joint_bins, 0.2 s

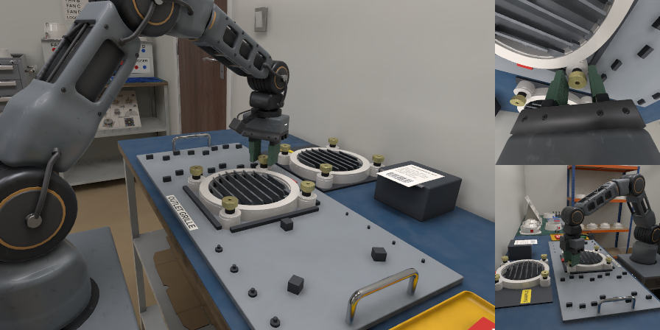R joints -21 31 86 0 63 168, 535 183 862, 0 0 -100, -54 84 0, 35. Torso joints 360. Base. Camera 132 -475 1129, 45 82 -35, 88 -47 3

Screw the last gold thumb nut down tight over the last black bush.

128 128 128 128 129 68 112 128 128 128 128
